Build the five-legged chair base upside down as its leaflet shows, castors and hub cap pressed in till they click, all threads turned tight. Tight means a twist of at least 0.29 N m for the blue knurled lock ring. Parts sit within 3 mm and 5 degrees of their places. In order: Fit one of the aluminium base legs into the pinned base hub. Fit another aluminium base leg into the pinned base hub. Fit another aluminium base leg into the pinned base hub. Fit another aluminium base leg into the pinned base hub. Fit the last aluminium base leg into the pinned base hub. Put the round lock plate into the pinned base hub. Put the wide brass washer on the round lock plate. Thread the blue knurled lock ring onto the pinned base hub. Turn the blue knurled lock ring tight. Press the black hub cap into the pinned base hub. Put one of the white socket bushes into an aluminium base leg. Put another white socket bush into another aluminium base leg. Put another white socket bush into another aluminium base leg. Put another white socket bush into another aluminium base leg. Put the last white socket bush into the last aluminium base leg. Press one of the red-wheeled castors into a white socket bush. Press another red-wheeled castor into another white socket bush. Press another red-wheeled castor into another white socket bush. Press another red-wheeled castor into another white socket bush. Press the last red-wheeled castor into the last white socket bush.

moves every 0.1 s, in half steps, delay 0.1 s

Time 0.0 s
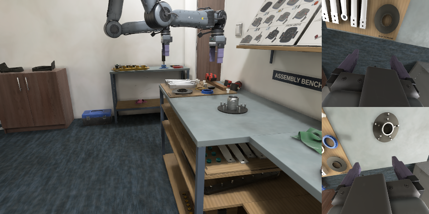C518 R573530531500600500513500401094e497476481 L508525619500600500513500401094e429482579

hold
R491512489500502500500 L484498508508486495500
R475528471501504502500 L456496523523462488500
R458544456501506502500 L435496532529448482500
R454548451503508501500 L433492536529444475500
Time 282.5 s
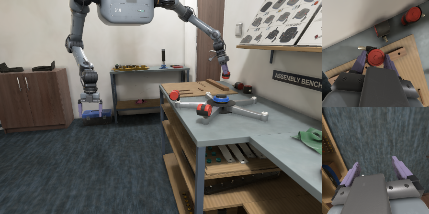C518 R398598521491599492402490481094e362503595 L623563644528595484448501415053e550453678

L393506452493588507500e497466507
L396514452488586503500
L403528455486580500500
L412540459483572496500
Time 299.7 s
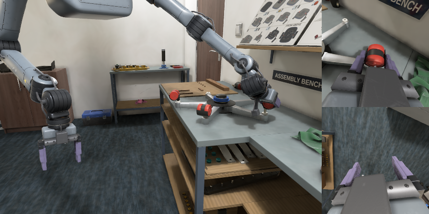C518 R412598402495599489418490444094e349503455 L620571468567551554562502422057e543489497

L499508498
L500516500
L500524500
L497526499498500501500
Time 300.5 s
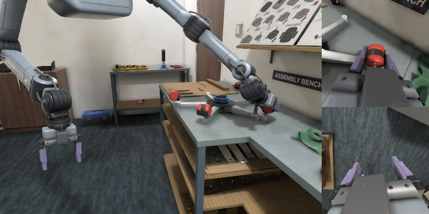C518 R412598402495599489418490444094e349503455 L619575468566551555563502422057e538490490

hold
hold
hold
L493526504
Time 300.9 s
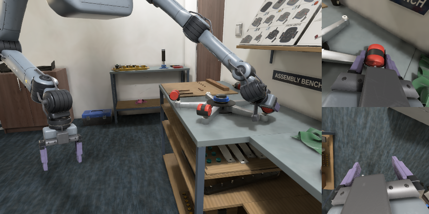C518 R413599402495599489418490444094e349503455 L619575468566550556563502423057e538490489

L497516502496502505500
L500506500497502502500
L501498497
L501496497498502501500
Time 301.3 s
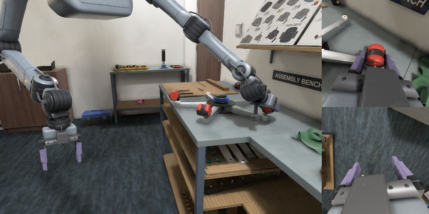C518 R412599402495599489418490444094e349503455 L619575468566550556563502423057e538490490

hold
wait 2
L503496498498502501511
hold
hold
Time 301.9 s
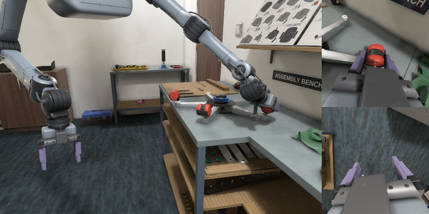C518 R412598401495599489418490444094e349503455 L619575468566550555563502422057e539490491

hold
hold
hold
L495502496
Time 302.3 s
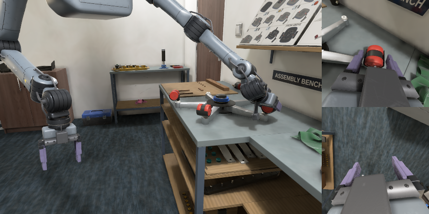C518 R412598402495599489418490444094e349503455 L620575468567551555563502422068e539490492

L481490486
L467476474
L457468466e508500516
L448466462499500503500
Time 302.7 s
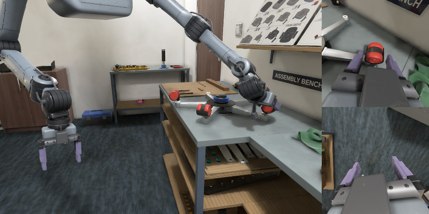C518 R412598402495599489418490444094e349503455 L616572465567551554562502422068e541490495

L426470462495500510500
L405476466486498519500
L385484471479498527500
L372488477474500533500
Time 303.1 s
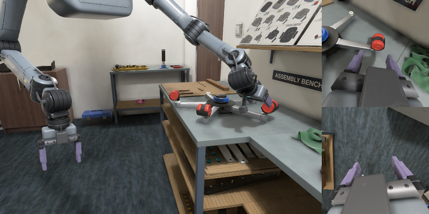C518 R412598401495599489418490444094e349503455 L599565456563559551562502422068e540495503

L367492480470500538500
L366492483470498538500
L369492481471498537500e376564510
L378494480474500533500e375550497
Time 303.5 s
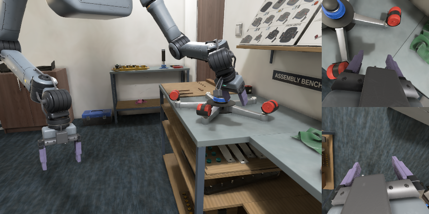C518 R412598402495599489418490444094e349503455 L571562451543583535561501421068e520511514

L403496486479500527500
L434498490486500519500
L468498494494500509500
L490500499
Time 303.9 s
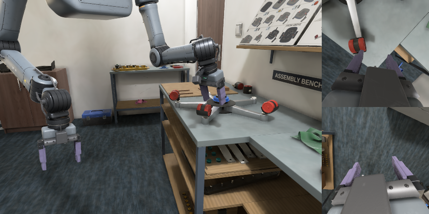C518 R412598402495599489418490444094e349503455 L550561448525595520561500421068e498519514

hold
hold
hold
hold
B503501502
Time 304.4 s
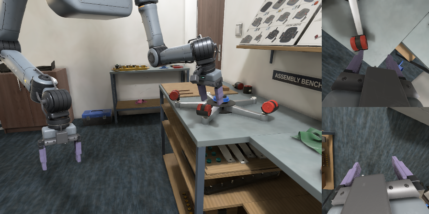C518 R412598402495599489418490444094e349503455 L548561448524595519561500421068e497519514

B512501510
B524502520
B537504530
B547506538
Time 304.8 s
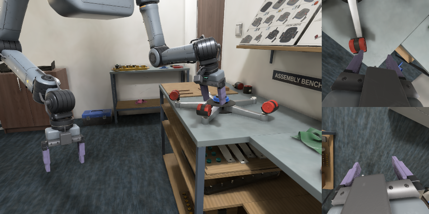C518 R418598398495599489420490441094e354503449 L553561449523595520564501423068e500519512

B554507544
B559508548
B561508549
B559508549
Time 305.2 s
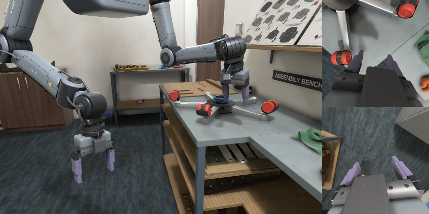C518 R449598383497599489428490431094e379503426 L577561451521595523573500432068e515519508

B555508546
B549507541
B541505533
B530504524
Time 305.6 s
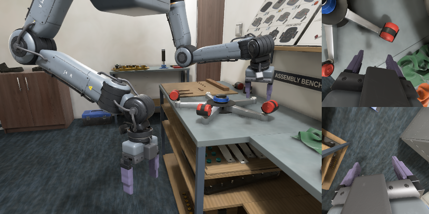C518 R485598373498599488439490422094e409503404 L601561458517595525582500443068e532519505

B517502514
hold
hold
hold
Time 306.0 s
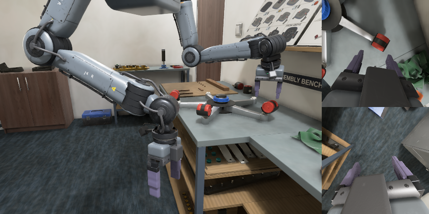C518 R498598370499599488443490419094e420503398 L610561461516595526585500447068e538519505

hold
hold
hold
hold
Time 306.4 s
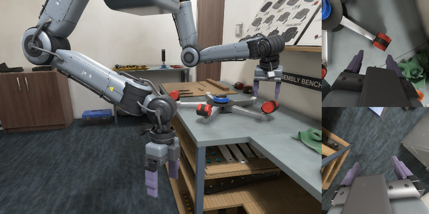C518 R497598370499599488443490419094e419503398 L609561461516595526585500447068e538519505

L483502522500504500500
L467502549500508500500
L451506579498514501500
L443506598497518499500
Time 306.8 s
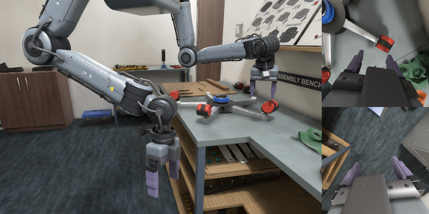C518 R497598370499599488443490419094e419503398 L606561466517595526583500445068e532520509

L447506610499520498500e404494568
L454506614500522500500
L464506618500522500500
L473506621499522498500
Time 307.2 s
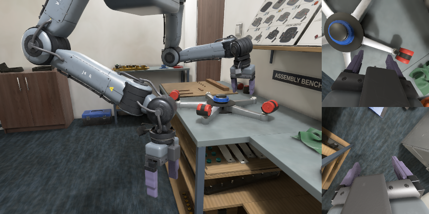C518 R497598370499599488443490419094e419503398 L594562490521595521574499432068e512519523

L485506626501524497500
L496504624501524497500
L507504623501524497500
L513506622501524497500e493492519
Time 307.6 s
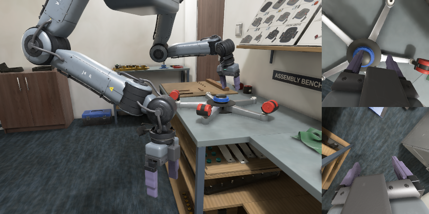C518 R497598371499599488443490419094e419503398 L590563517526595517560498420068e496513534

L522504624501524497500e512486549
L532502624502524496500
L539504622502524496500
L545506616502524496500
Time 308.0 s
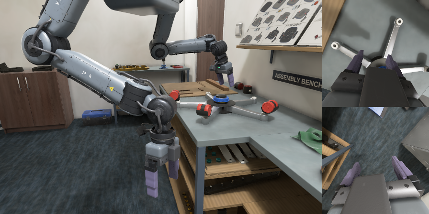C518 R497598370499599488443490419094e419503398 L594564545531594511543497410068e497510543

L556506611502524496500
L566506607502524496500
L574506602504522495500
L582508595503520493500
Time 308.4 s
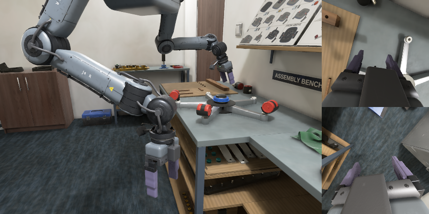C518 R497598370499599488443490419094e419503398 L606566570535593506525497403068e507503558

L590508585503520493500
L599508577504520495500
L601510566502518496500
L596510555502514496500
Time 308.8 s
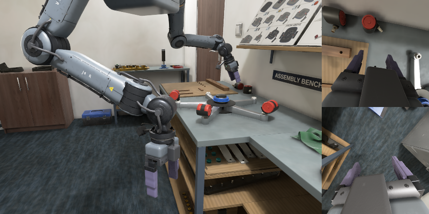C518 R497598370499599488443490419094e419503398 L626568590540592502509498400068e527496568

L575508540503510498500
L551506524503506498500
L524504511
hold
